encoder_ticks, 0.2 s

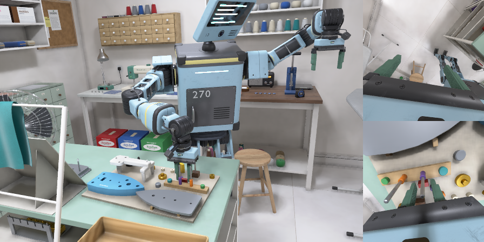R joints 92 28 -90 72 82 -82 69, 566 -193 919, 0 0 -100, -42 -91 0, 35. L joints 25 118 9 103 122 -103 17, 316 485 1271, 0 0 -100, 0 -100 0, 110. Torso joints 492. Base. Camera 1521 -241 1460, -95 5 -31, 7 100 -5
3100,2369,1022,2864,2984,1118,2831,35,2331,3387,2154,3223,3438,882,2237,110,492,0,0,2048

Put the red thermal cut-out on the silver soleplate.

3100,2367,1021,2861,2984,1116,2831,35,2331,3387,2154,3223,3438,882,2237,110,492,0,0,2048
